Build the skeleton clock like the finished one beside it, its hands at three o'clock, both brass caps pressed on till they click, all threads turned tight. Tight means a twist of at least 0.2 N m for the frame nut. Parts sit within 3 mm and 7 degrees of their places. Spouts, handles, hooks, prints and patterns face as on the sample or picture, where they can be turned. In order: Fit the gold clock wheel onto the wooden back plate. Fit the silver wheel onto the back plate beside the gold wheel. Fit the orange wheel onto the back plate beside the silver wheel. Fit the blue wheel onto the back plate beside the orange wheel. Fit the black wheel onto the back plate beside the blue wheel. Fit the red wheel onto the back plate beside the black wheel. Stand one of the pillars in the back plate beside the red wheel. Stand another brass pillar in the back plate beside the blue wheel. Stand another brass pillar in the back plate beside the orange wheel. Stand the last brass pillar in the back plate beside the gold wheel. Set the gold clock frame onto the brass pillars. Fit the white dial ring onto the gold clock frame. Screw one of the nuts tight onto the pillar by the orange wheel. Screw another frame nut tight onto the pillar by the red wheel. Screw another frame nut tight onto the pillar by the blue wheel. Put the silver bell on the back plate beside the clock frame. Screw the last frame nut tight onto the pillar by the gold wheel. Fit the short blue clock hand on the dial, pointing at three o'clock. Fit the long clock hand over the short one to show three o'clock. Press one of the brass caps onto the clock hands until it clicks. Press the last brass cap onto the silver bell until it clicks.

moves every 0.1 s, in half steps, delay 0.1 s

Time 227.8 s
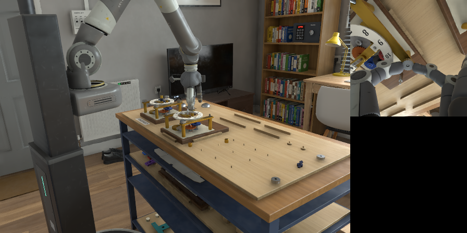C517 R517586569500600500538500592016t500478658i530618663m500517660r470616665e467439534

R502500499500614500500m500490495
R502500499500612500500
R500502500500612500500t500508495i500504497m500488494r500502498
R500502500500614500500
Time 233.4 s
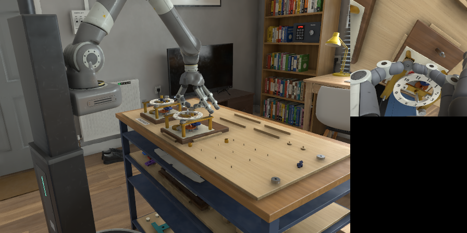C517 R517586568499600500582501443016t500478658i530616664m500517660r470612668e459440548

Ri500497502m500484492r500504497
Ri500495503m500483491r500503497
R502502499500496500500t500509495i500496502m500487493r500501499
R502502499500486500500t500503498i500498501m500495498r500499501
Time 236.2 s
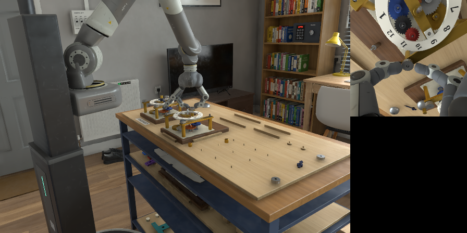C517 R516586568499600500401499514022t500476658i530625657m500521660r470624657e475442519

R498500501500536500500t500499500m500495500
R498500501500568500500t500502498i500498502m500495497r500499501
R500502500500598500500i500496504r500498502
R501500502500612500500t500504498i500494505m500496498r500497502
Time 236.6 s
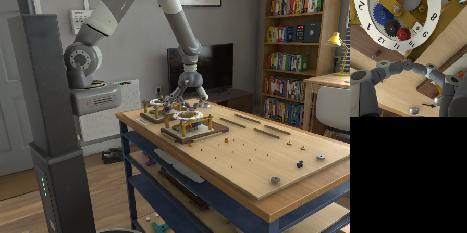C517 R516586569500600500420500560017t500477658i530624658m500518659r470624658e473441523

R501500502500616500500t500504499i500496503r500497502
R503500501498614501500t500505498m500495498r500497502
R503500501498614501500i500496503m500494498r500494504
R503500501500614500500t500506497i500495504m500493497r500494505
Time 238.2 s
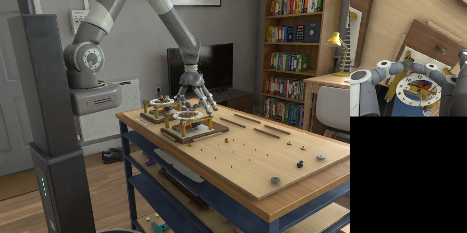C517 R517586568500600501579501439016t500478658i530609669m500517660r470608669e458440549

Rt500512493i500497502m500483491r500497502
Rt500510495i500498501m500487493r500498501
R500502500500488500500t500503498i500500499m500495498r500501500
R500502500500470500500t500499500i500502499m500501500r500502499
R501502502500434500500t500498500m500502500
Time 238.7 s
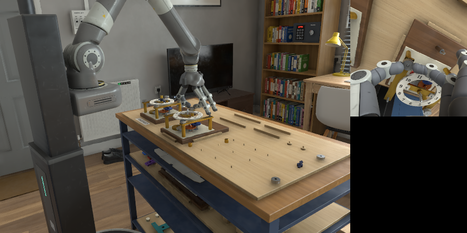C517 R517586568500600501583501445016t500478658i530606671m500517660r470607671e459440548

R501502502500400500500t500496500m500504500
R500500500500386500500t500496500
R500500500500384500500m500503500
R498500501500384500500t500499500i500504497r500505497
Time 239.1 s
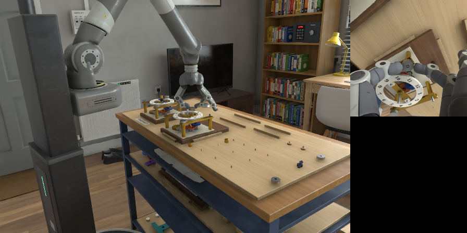C517 R517586568500600500599500516023t500475658i530608670m500521660r470608670e463439541

R498500501500386500500i500510493r500511492
R498500501500386500500t500501500i500513490r500513491
R500500500500384500500i500511491r500511491
R500500500500384500500i500507494r500507494
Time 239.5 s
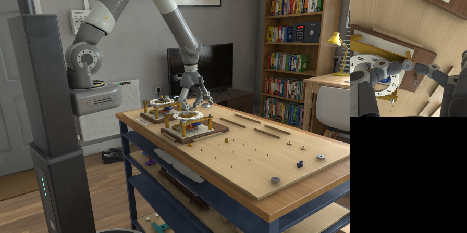C517 R517586569500600500559500581025t500474658i530616664m500522660r470616664e466439536

R498500501500386500500i500505496r500505496
R497500499500386500500
R497500499500386500500
R499500498501386502500
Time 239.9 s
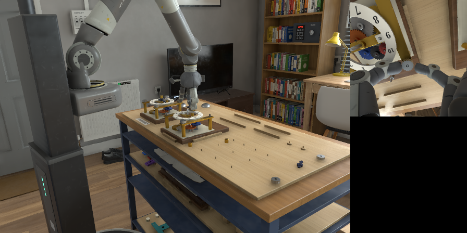C517 R516586569500600500474500597024t500475658i530625657m500522660r470624657e470440529

R499500498501386502500
R499500498500388500500
R499500498500394500500
R500500500500432500500
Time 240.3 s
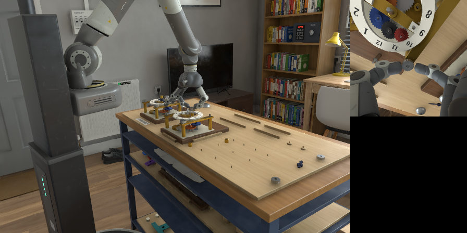C517 R516586568500600500405500532024t500475658i530625657m500522660r470625657e475442520

R500500500500476500500
hold
R500500500
Rt500504500m500497500
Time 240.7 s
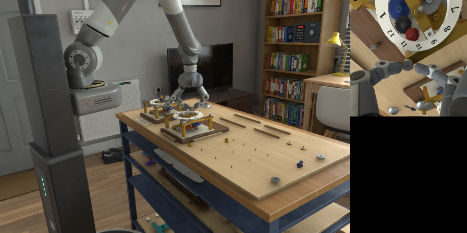C517 R516586568500600500401500512024t500475658i530625657m500522660r470625657e475442519

R500500500500502500500t500505500m500495500
R500500500500504500500t500505500
R500500500500508500500t500499500m500495500
R498500501500512500500t500502498i500499501m500495497r500499501
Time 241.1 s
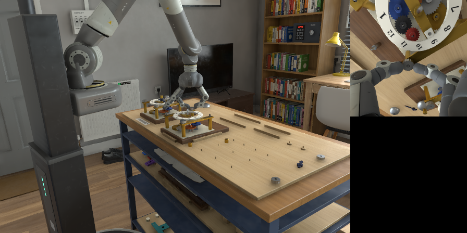C517 R516586568500600500401500514019t500477659i530625657m500519660r470625657e475442519

R498500501500512500500i500498502r500498502
R500502500500512500500t500504498i500497503m500495498r500497503
R500500500500512500500t500505498i500497503m500495498r500497503
R500500500500516500500i500497503m500494498r500497503
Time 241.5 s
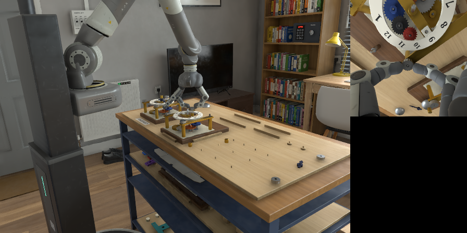C517 R516586568500600500403500523018t500477658i530623659m500518660r470623659e475442520

R500502500500548500500t500506497i500497502m500493497r500497502
R501502502500586500500i500498502r500498502
R501502502500604500500t500507497i500498501m500492496r500498501
R501500502500606500500i500496503m500491496r500496503
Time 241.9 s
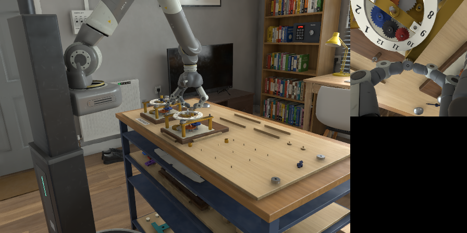C517 R516586569500600500424500565018t500477658i530619662m500518660r470619662e472440524

R501500502500608500500
R501502502500608500500t500508496i500494504m500489495r500494504
R501502502500606500500
R503502501500602500500t500509496i500495503m500488494r500495503
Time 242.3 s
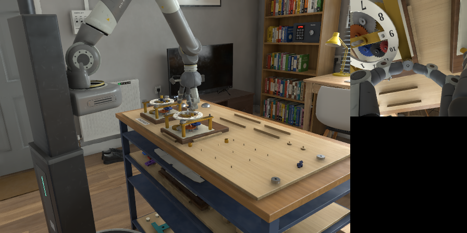C517 R516586569500600500486500599018t500477658i530615665m500518660r470615665e469439529

R503502501500588500500
R500502500500570500500t500510495i500497502m500486493r500497502
R500502500500562500500
R500502500500560500500t500511494i500497502m500485492r500497502
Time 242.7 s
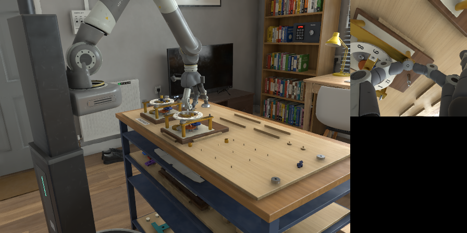C517 R517586569500600500551500586018t500477658i530610668m500518660r470610668e466439535

R500500500500558500500
R500500500500558500500t500512494i500497502m500483491r500497502
R500502500500560500500
R500500500500560500500t500513493i500497502m500482490r500497502
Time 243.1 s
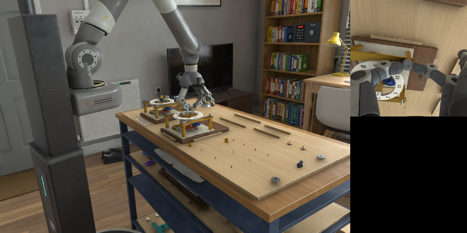C517 R517586569500600501584500554018t500477658i530607670m500518660r470608670e464439539

R500500500500560500500
R500502500500560500500i500497502m500480489r500497502
R500502500498560501500
R500502500498560501500t500514492i500497501m500479488r500497501
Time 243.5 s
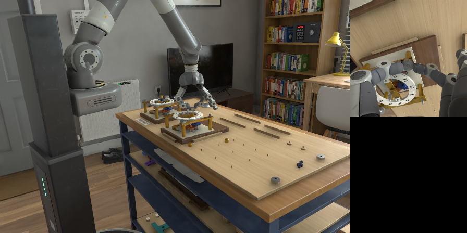C517 R517586568500600501600500505018t500477658i530604672m500518660r470604672e462439544

R500500500499560498500
R501500497499558498500t500515491i500497501m500478487r500497501
R500500500500538500500t500516491i500498501m500477487r500498501
hold
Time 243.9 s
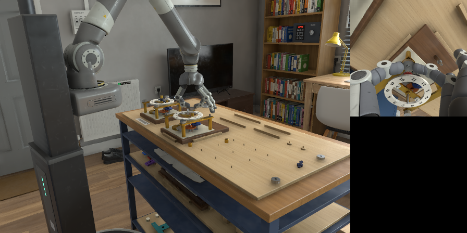C517 R517586568500600500594500466016t500478658i530601673m500517660r470601673e460439547

Rt500517491i500497502m500476486r500497502
Rt500517490m500475485
Rt500514492m500479488
R502502499500490500500t500505497i500500499m500491496r500500499
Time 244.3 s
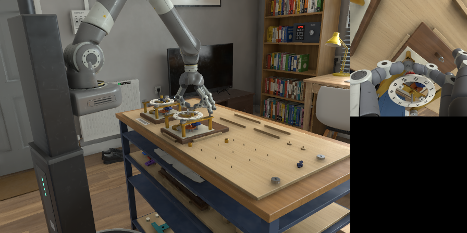C517 R517586568500600500592500461016t500479659i530599674m500518660r470599674e459439547

R502502499500476500500t500499500i500502499m500501500r500502499
R500502500500446500500t500498500m500502500
R500502500500414500500t500496500m500504500
R500500500500400500500t500496500m500504500
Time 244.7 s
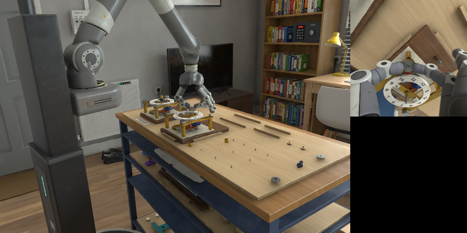C517 R517586569500600500598500482018t500477659i530600674m500518660r470600674e460439545

R501500502500398500500t500496500
R499500503500398500500t500499500i500507496m500502500r500507496
R498500501500398500500i500515491r500515491
R500500500500400500500t500501500i500516490r500518489
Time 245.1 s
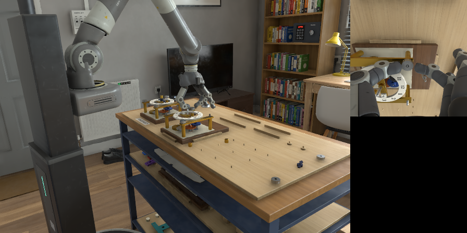C517 R517586569500600500577500564025t500474658i530603672m500522660r470603672e465439537

R500500500500400500500i500515489r500515489
R498500501500398500500i500511491r500510492
R498500501500404500500i500508493r500507494
R500500500500438500500i500505496
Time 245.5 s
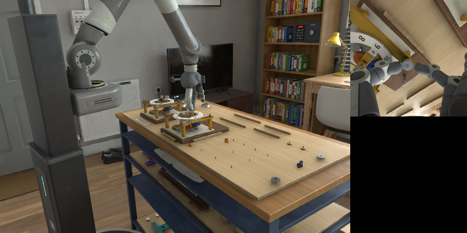C517 R517586569500600500520500598025t500474658i530619661m500522660r470620661e468439533

hold
Rr500501499
hold
Rt500504500m500496500
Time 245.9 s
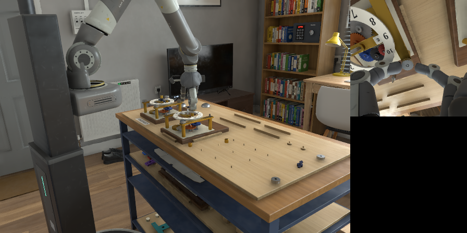C517 R517586569500600500492500600025t500475658i530624657m500522660r470624657e469439530

R499500498t500505500m500495500
Rm500495500
Rt500499500m500495500
R498500501501502502500t500502498m500495498r500499501
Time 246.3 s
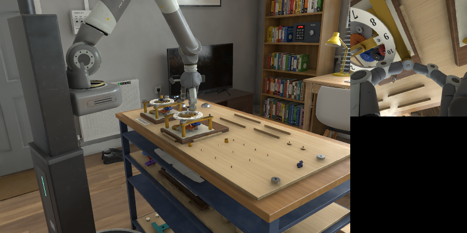C517 R517586569500600500493500600019t500477659i530624657m500519661r470625657e469439530

Ri500497503m500495497r500497503
R499502498500504500500t500505498i500495504m500495497r500495504
R500500500500516500500i500495504
R500500500500530500500i500497502r500498502
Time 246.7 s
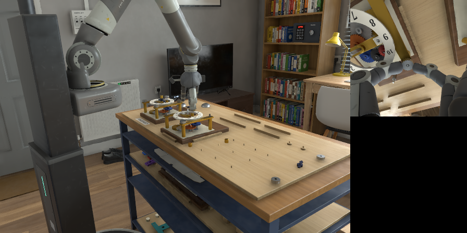C517 R517586569500600501494499600018t500477658i530622659m500518660r470622659e469439530

R500500500500544500500i500497502r500497502
R500500500500556500500i500497502m500494497r500496503
R501500502500562500500t500505498i500496503m500492497r500497502
R500500500500562500500t500505497i500497503r500497502
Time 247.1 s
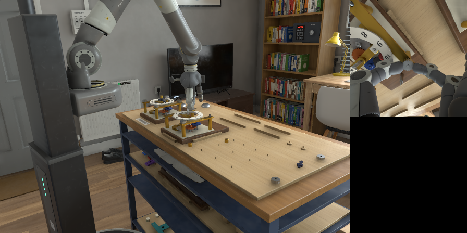C517 R517586569500600501526500596017t500477658i530618662m500518660r470617663e467439533

R502500499500560500500t500506497i500497503m500492496r500497502
R502502499498560501500i500497502m500490495r500497503
R500502500498562501500t500507496r500497502
R500502500500562500500t500508496m500488494r500497502
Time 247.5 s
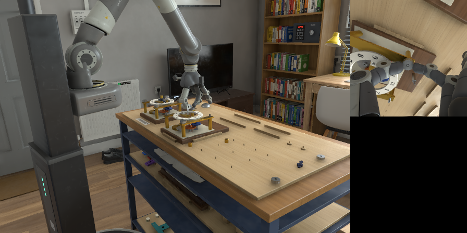C517 R517586569500600500567500574018t500477659i530614666m500518660r470615665e465439537

R500502500500562500500i500498501r500499500
R500500500500562500500t500509495i500498502m500487493r500498501
R499500498500560500500
R499500498500560500500t500510495i500497502m500486493r500497502
